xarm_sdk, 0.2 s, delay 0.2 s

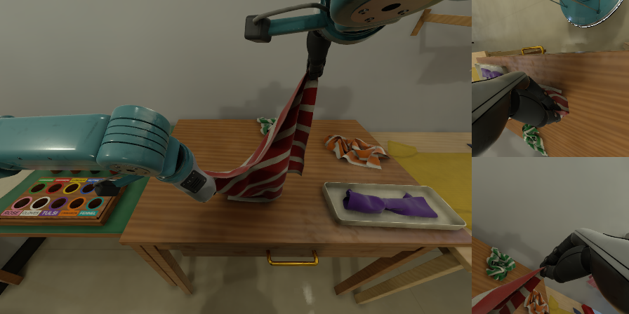R 509 -139 1217, 45 -19 -87, 84 -25 49, 0, tips 15 41 125, 21 48 125, 6 47 125. L 451 97 990, 75 24 -62, 27 74 62, 0, tips 13 -38 125, 21 -48 125, 4 -46 125. Base. Head 0 42. Camera 176 0 1309, 74 0 -67, 0 -100 0
right.set_servo_cartesian([508.7, -138.9, 1217.2, 150.8, 2.6, 72.1])
right.set_gripper_position(0)
right.move_thumb(14.8, 40.9, 124.7)
right.move_index(21.5, 48.3, 125.0)
right.move_middle(6.5, 46.8, 124.8)
left.set_servo_cartesian([450.6, 96.9, 989.8, 135.0, 29.3, 134.0])
left.set_gripper_position(0)
left.move_thumb(13.2, -38.2, 125.0)
left.move_index(21.5, -47.6, 124.8)
left.move_middle(3.6, -46.1, 125.1)
base.move(0.0, 0.0, 0.0)
head.move(0.1, 42.1)

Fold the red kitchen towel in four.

right.set_servo_cartesian([498.8, -153.3, 1200.6, 154.1, 2.5, 78.6])
right.move_thumb(19.3, 71.5, 109.2)
right.move_index(18.4, 27.7, 114.3)
right.move_middle(4.8, 37.8, 119.8)
left.set_servo_cartesian([453.9, 132.3, 1027.8, 135.7, 20.3, 122.5])
left.move_thumb(19.0, -71.3, 109.4)
left.move_index(18.1, -27.7, 114.7)
left.move_middle(5.3, -36.2, 119.3)
base.move(0.1, 0.0, 0.0)
